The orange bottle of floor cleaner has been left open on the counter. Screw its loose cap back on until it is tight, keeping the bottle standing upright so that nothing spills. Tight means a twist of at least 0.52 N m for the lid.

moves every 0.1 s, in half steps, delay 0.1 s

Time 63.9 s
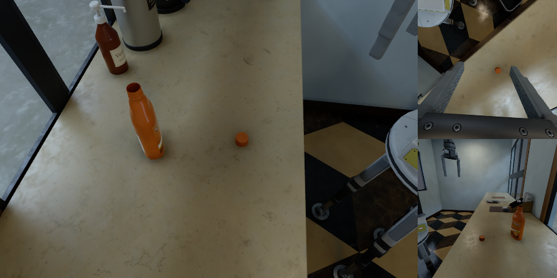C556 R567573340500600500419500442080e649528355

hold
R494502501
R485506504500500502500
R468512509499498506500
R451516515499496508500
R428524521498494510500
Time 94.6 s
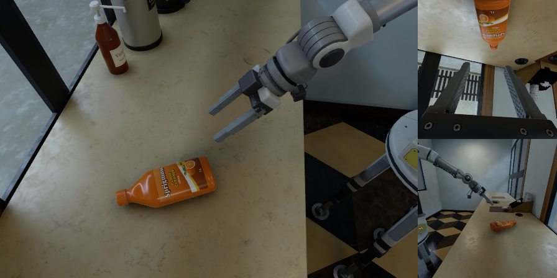C556 R493624338432572489516501401060e613543360

R418564481502492488500
R422568480502490488500
R426574482502490488500
R431578485502490488500
R438582482502490486500
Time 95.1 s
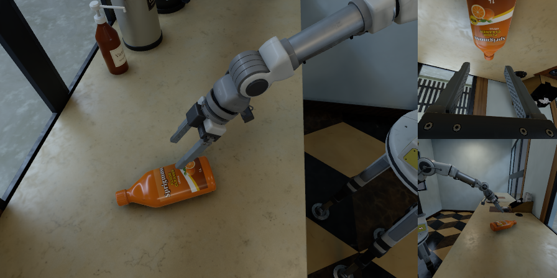C556 R473644333442580485525500403060e589567360

R447582488502490488500
R463572490501494494500
R476560496
R486540498
R494526499
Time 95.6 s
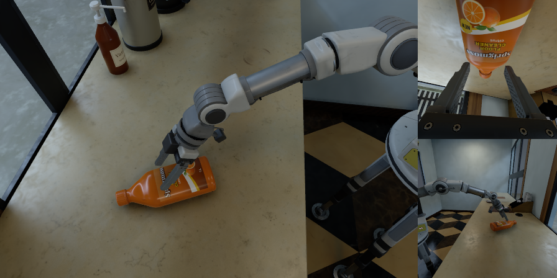C556 R464661331448584484529500404060e579588358

R498512500500500500500
hold
hold
hold
hold
R500500500
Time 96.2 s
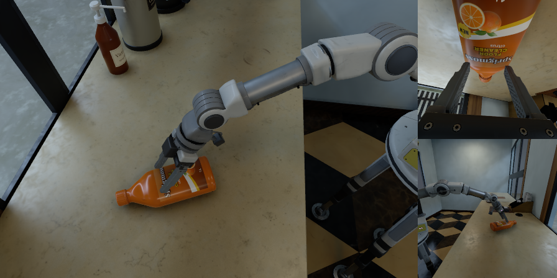C556 R463663331448584484529500404060e578591357

R500504500
R500508500
R500510498
R500508498
R500508500
R500510500
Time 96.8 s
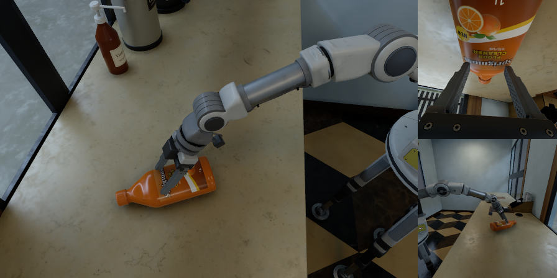C556 R463665330448584484529500404060e578592357

R500510500
R500512500
R500514498
R500518498
R501522496
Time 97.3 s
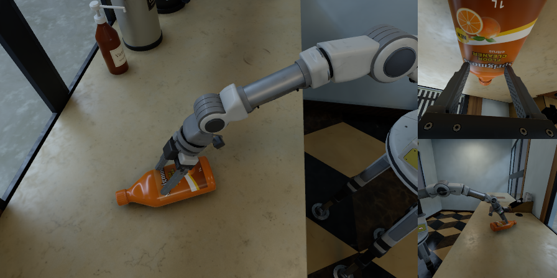C556 R463666331447584484529500404060e578592357

R500502500
R500502498
R500502498500500500500
hold
hold
